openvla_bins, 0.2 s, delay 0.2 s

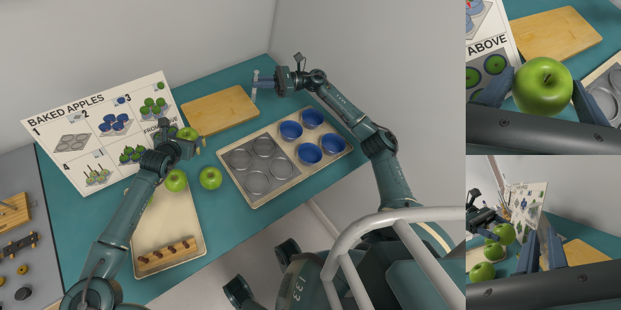R 79 -251 785, -100 4 -5, -6 -86 51, 12. L -153 -60 756, 19 -39 90, 97 22 -11, 77. Base. Camera 774, 2 -51 -86

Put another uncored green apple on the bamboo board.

128 128 128 128 128 128 0 146 96 148 129 119 115 156 128 128 128
